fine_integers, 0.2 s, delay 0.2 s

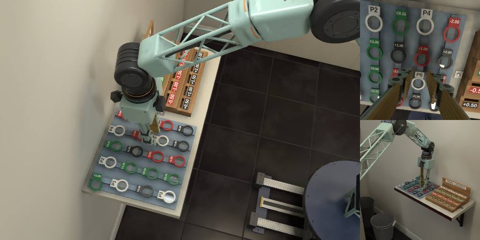R 941 205 35, -14 0 -99, -1 -100 0, 34. Base. Camera 784 750 1146, 7 -48 -87, -97 -24 6
94091,20522,3497,31329,-121,-2170,3394,0,0,0

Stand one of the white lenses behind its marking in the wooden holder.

94040,20545,2003,31334,-119,-2157,3393,2,0,-1
